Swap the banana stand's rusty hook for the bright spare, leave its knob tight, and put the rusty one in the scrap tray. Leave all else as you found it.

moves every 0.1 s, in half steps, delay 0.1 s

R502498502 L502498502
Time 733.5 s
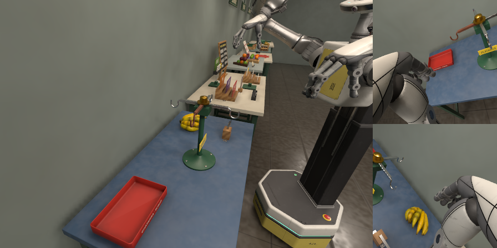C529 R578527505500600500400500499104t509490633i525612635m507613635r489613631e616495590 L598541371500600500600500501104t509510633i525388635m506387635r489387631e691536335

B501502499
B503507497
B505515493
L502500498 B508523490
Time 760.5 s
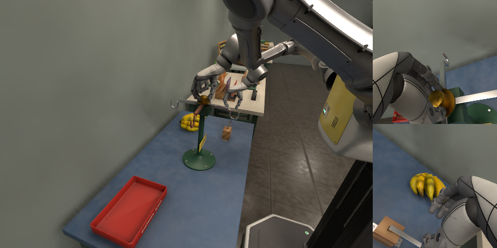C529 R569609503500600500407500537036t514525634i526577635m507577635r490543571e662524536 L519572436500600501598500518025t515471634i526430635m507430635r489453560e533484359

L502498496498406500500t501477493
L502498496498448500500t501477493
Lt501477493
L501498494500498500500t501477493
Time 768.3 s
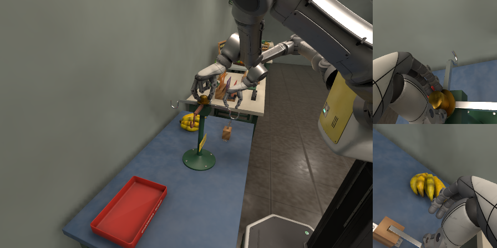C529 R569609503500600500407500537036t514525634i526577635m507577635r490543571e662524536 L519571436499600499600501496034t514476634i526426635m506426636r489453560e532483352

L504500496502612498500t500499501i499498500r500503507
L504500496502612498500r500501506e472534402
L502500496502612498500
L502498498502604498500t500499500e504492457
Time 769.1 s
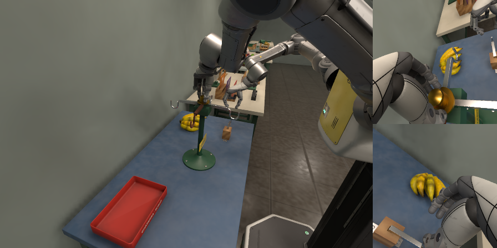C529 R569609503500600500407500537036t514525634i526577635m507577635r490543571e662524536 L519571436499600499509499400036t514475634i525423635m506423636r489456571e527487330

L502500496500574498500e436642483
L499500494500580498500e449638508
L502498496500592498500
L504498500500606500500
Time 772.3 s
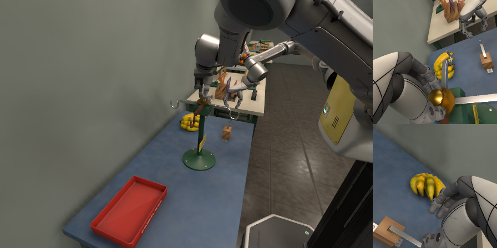C529 R569609503500600500407500537036t514525634i526577635m507577635r490543571e662524536 L519572436500600499518499402025t515469634i526428635m507428635r489454560e526488329

L500498498502424502500t502477493
L500496498500408502500t502478493e498500546
L500496498500394500500t502478493
L500498498500390502500t502477493e522474596
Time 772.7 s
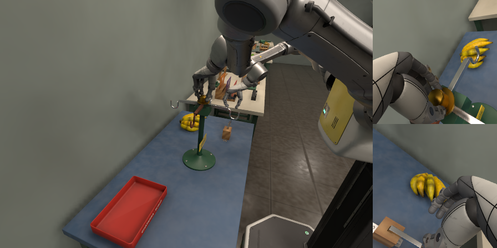C529 R569609503500600500407500537036t514525634i526577635m507577635r490543571e662524536 L519571436500600500565499424025t515469634i526428635m507428635r488453560e526490333

L498496498500388502500t502477493
L498496498500388502500t502477493m500511497e538478613
L498498496498388500500t502476493m500510497
L500498496498390500500t502476493e539498605
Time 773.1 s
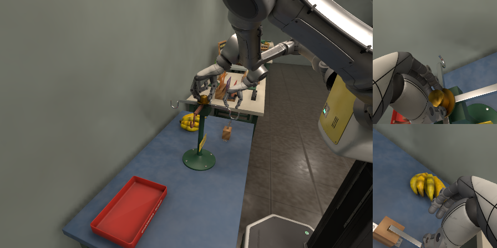C529 R569609503500600500407500537036t514525634i526577635m507577635r490543571e662524536 L519571436500600501600500508025t515471634i526430635m507429635r488453560e533484359

L500498496498406500500t502475492
L502498496498448500500t502475492i499509498
Lt502475492
Lt502475492
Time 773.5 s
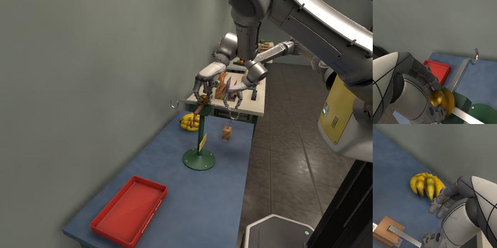C529 R569609503500600500407500537036t514525634i526577635m507577635r490543571e662524536 L519571436500600500582500558025t515471634i526430635m507429635r488453560e537485369

L500498496500500500500t502476492
Lt501485496i499505498m500506498
L500498496500502500500t500497500i500501500m500501500
L500498496500510498500t500501500i500499500m500499500
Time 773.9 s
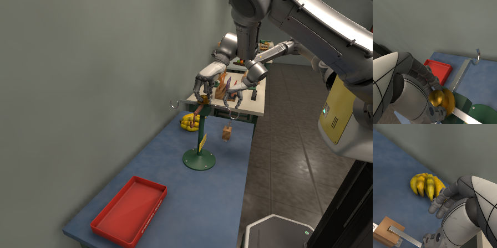C529 R569609503500600500407500537036t514525634i526577635m507577635r490543571e662524536 L519571436500600500581501558025t515471634i526430635m507429635r488453560e537485370

L500498496500520498500
L502498496500540498500i500499500m500499500
L502500496500574498500t500499500i500498500m500499500e477496442
L502500496502602498500t500502499i500495500m500496500
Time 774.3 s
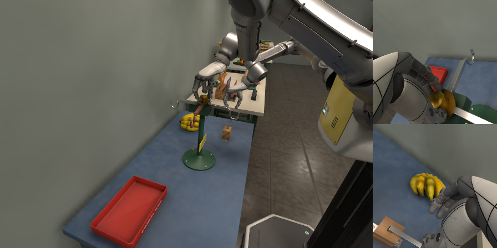C529 R569609503500600500407500537036t514525634i526577635m507577635r490543571e662524536 L519571436500600499590501544030t514474635i526429635m507428636r488453560e536484366

L503500494502612498500t500502499m500495500r500502504
L504500496502612498500i499496500r500501505e461524393
L502500498502614498500r500501506
L504498498502614498500t500499500r501501506e473532400
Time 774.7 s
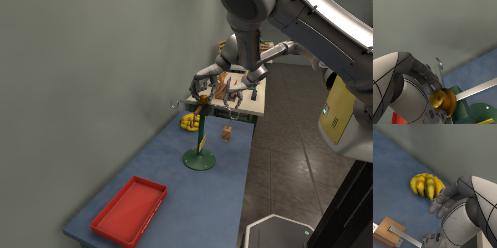C529 R569609503500600500407500537036t514525634i526577635m507577635r490543571e662524536 L519571436500600499591500458037t514476634i526424635m507423636r488455564e527488340

L504498496502612498500r501501505
L504498496502606498500r500502504e502498452
L500498498502588498500r500501502e515476485
L498494500504572500500
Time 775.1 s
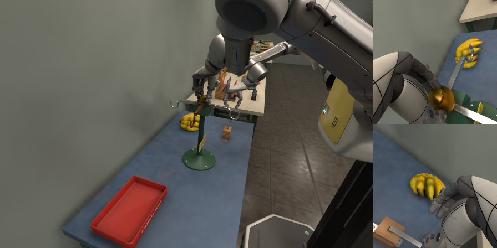C529 R569609503500600500407500537036t514525634i526577635m507577635r490543571e662524536 L519572436500600498533498406036t514475634i525423635m507423636r489456570e527487330

L500496500504566500500e483532493
L500496500502570498500e450600482
L500500496500578498500e441640489
L499500494500586498500e453634518
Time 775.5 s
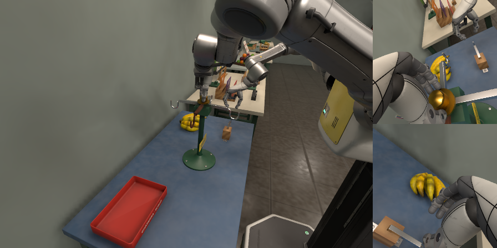C529 R569609503500600500407500537036t514525634i526577635m507577635r490543571e662524536 L519571437499600499481499402036t514475634i525423635m507423636r489457571e520503327

L502500496500598498500
L506496499500608498500
L506498499500610500500e495554607
L502500500498612500500
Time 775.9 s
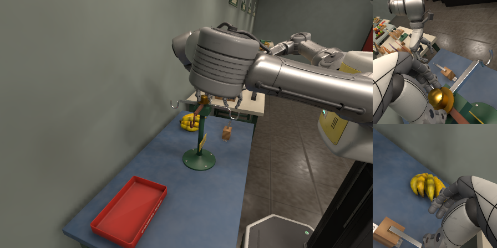C529 R569609503500600500407500537036t514525634i526577635m507577635r490543571e662524536 L519571436500600501419500441036t514475634i525423635m507423636r489457571e516521342

L502498498498612500500e521512627
L502500496496598500500
L502498496496556502500
hold
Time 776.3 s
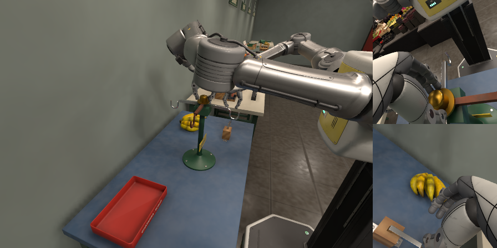C529 R569609503500600500407500537036t514525634i526577635m507577635r490543571e662524536 L519571436501600501400501506036t514475634i525423635m507423636r489457571e519523359

hold
L500498496498500500500
hold
hold
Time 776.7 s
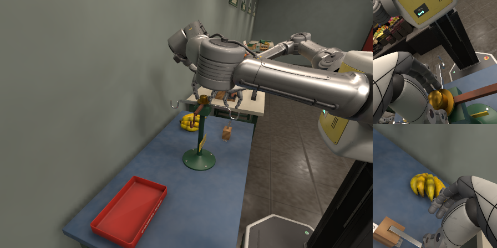C529 R569609503500600500407500537036t514525634i526577635m507577635r490543571e662524536 L519571436501600500401501514036t514475634i525423635m507423636r489457571e520523362

hold
L502498496500498502500m500502499
Lt501497500i500504500m500505499
L502498496500498500500t501496500m500505500
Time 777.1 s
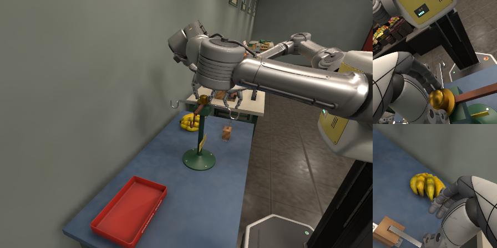C529 R569609503500600500407500537036t514525634i526577635m507577635r490543571e662524536 L519571436500600500401500513036t514475634i525423635m507423635r489457571e520523362

L502500496500498500500i500504500m500504500
L502500496500496500500t500497500i500504500m500499500
L502498496500494500500t500502500i500504500
L502498498502486500500i500505500e499494490
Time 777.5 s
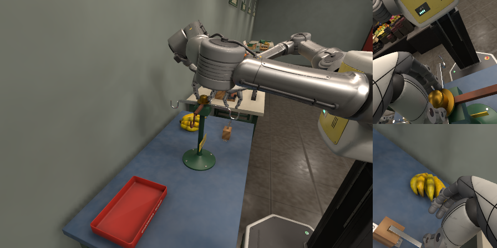C529 R569609503500600500407500537036t514525634i526577635m507577635r490543571e662524536 L519571436500600500401500511029t515473634i525428635m507426635r489457571e519523361

L502498498502472500500t500496499i500501499m500503499
L500498496500438500500t501489498i499503499m500506499r500500498
L500498496500406500500t501484497i499506498m499508498r500500497e482488411
L500498496502392500500t501484496i499509498m499507498r500500497
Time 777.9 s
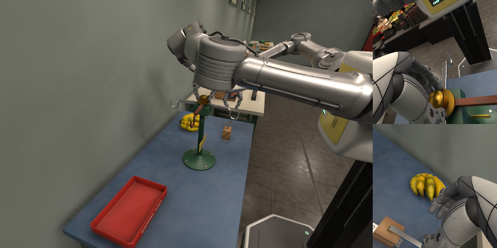C529 R569609503500600500407500537036t514525634i526577635m507577635r490543571e662524536 L519571436500600499403500476027t515471634i526428635m507428635r489457570e517520348

L502498496502390500500t501483495i498510497m499508497r500500497e497460398
L502498496502390500500t501482495i498512497m500509497r500500497
L500498498502394502500t501481494m500510496r500500497e522416432
L500498498504406502500t501481494r500499497
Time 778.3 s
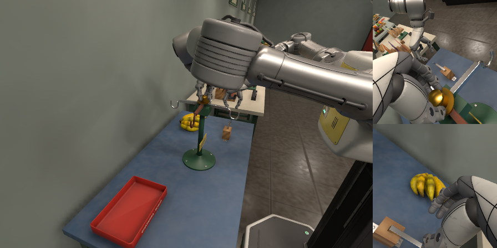C529 R569609503500600500407500537036t514525634i526577635m507577635r490543571e662524536 L519571436500600498451499413025t515470634i526429635m506428635r489456566e519507330

L500498498504422502500t501480494r500499497e539400487
L500498496502430502500t501480494m500509497r500499497
L502498496500430500500t501480494e520458502
L502498496502428500500t501480494r500499498e496508496
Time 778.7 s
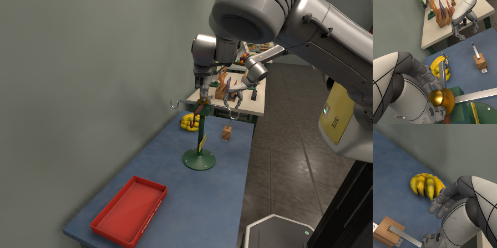C529 R569609503500600500407500537036t514525634i526577635m507577635r490543571e662524536 L519571436500600499502499400025t515470634i527429635m506429634r489455562e525491328

L500498496502426502500t501480494
L500498496502414502500t501480494r500498499
L500498498500400502500t501481494i497512496e503496560
L500498498500392500500t501481494
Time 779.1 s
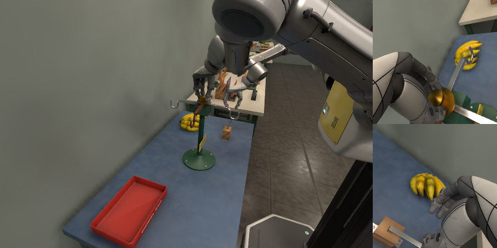C529 R569609503500600500407500537036t514525634i526577635m507577635r490543571e662524536 L519571436500600500564500423025t515470634i527429636m507429635r489454560e525492334

L500498498500388500500t501480494e525470602
L500498496500388502500t501480494
L500498496498388502500t501479494i498511497m500508497
L500498496498388500500t501479494e537490609
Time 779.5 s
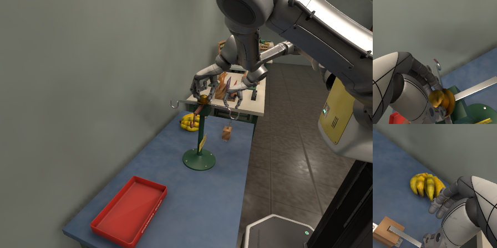C529 R569609503500600500407500537036t514525634i526577635m507577635r490543571e662524536 L519571436500600501600500496025t515471634i526430635m507430635r489453560e530487355

L500498496498390500500t501479494i498510497m500507497
L502498496498422500500t501479493
L502498496498468500500t501478493
Lt500479494
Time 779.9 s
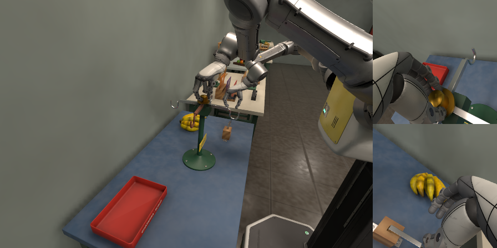C529 R569609503500600500407500537036t514525634i526577635m507577635r490543571e662524536 L519571437500600500583500556025t515471634i526430635m507430635r489453560e535487368

Lt500479494
L502498496500500500500t500481494i498509497
L502498496500502500500t500491498i499504499m500503499
L500498496500504500500t500501500i500499500m500499500
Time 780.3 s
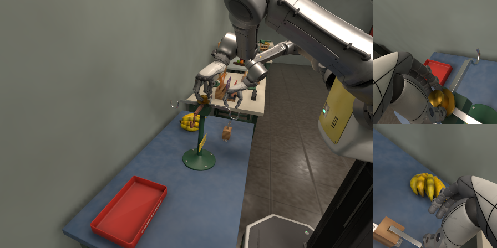C529 R569609503500600500407500537036t514525634i526577635m507577635r490543571e662524536 L519571436500600500581500558025t515471634i526430635m507430634r489453560e536487369

L500498496500514498500
L502498496500526498500i500499500m500499500
L502498496500554500500t500500499i500499500m500499500
L502500496502588500500t500501500i500498500m500498500e474500430
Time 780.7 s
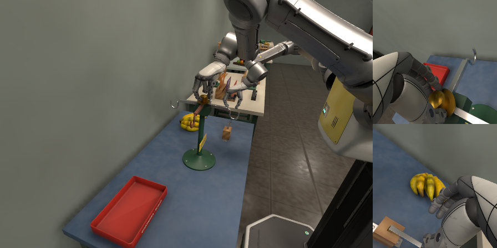C529 R569609503500600500407500537036t514525634i526577635m507577635r490543571e662524536 L519571436500600499589501545029t515474634i526428635m506428635r489453560e534486364

L502500496502606498500t500502500i500496500m500496500
L503500494500612498500i500497500m500497500
L504498496500614498500i500497500r500501502e465528393
L502500498502614498500m500499500r500502506
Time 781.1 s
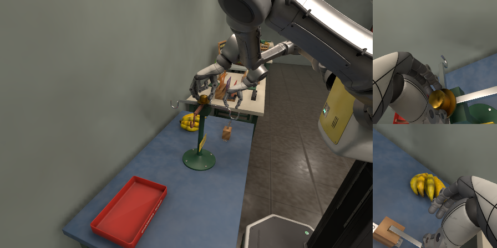C529 R569609503500600500407500537036t514525634i526577635m507577635r490543571e662524536 L519571436500600499598500480034t514476634i526425635m506425635r489453560e528488349

L502500498502612498500r500503507e480530407
L504498498502612498500r500502507
L504496498502600498500r500501505e505492461
L500498496504582498500m500499500e513476489
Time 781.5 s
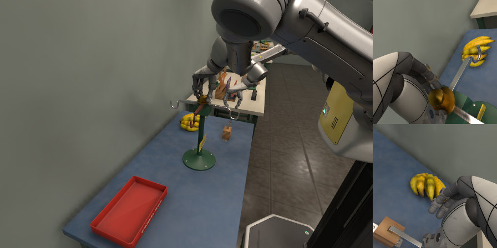C529 R569609503500600500407500537036t514525634i526577635m507577635r490543571e662524536 L519571436500600498551498414036t514476634i526424635m507424635r489456568e524492330

L500496498504570498500r500500502e504492502
L500496502502570500500e475550494
L500496500502574500500e449616492
L500500496500580498500
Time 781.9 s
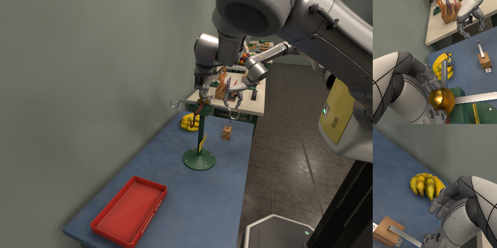C529 R570609503500600500407500537036t514525634i526577635m507577635r490543571e662524536 L519571437499600499488499401037t514476634i526423635m507423635r489456571e521501327

L499500494500592498500
L504496498500604498500
L504496500500610498500
L504498500498612500500e502550614
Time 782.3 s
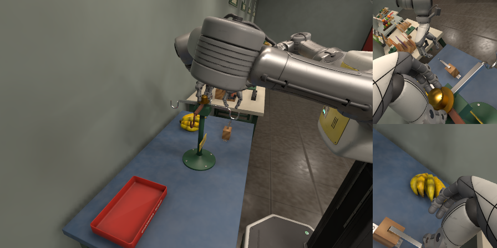C529 R569609503500600500407500537036t514525634i526577635m507577635r490543571e662524536 L519571436500600500426500432037t514476634i526423635m507423635r489456571e516519339

L502500498498612500500e515528623
L502500498498610500500e526506620
L502498498498578500500
L502498496496532502500
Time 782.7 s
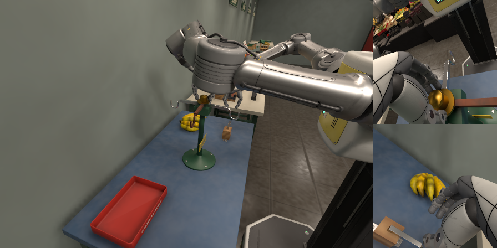C529 R569609503500600500407500537036t514525634i526577635m507577635r490543571e662524536 L519571437501600502400501507037t514476634i526423635m507423635r489456571e519522360

hold
L499498494498500502500
hold
Lt501496500i500504500m500503500
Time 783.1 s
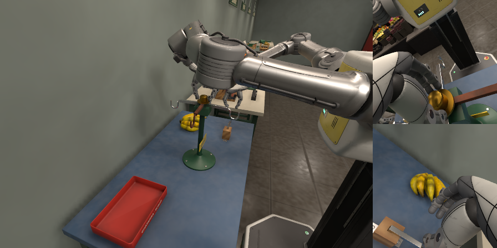C529 R569609503500600500407500537036t514525634i526577635m507577635r490543571e662524536 L519571436500600500401500514037t514476634i526423635m507423635r489456571e520522361

L502498500500498500500i500505500m500504500
Lt501496500
L502498496500498500500t500497500i500505500m500504500
L502498496500496500500t500501500i499505500m500504500
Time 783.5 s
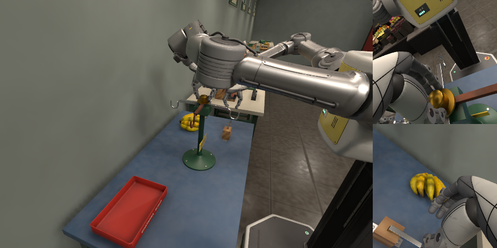C529 R569609503500600500407500537036t514525634i526577635m507577635r490543571e662524536 L519571436501600500401501513029t515473634i526428635m506426635r489456571e520522361

L502498496500494500500t500499500i499501500m501500500
L502498496500488502500t501490498i499504499m500503499r500500498
L500498496500478502500t502480495i499507497m500507497r500500497
L500496496500450500500t502481495i499508497r500500497e490490457
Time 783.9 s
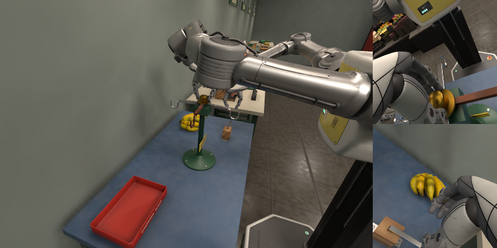C529 R569609503500600500407500537036t514525634i526577635m507577635r490543571e662524536 L519571436500600500400500505027t515472634i526429636m507427635r489456570e519522359

L502496496502416500500t501486496r500500497
L502496496502394500500t501484495r500500497e487474395
L502494496502388500500t501482495i498510498m499509497r500500497
L502494496502388500500t501480494i498511497r500500497e508440405
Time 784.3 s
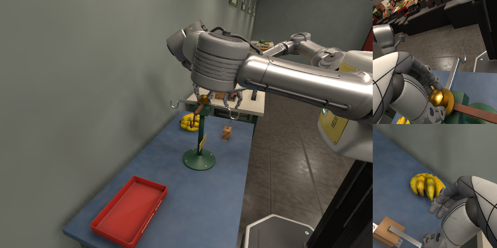C529 R569609503500600500407500537036t514525634i526577635m507577635r490543571e662524536 L519571436500600499417499444025t515470633i526429635m507427635r489456566e516516339

L500496498502390502500t501481494r500499497
L500494498502402502500t501481494r500499497
L502494498504420502500t501481494r500499497e536406479
L500494498504428502500t501481494r500499498e545398504
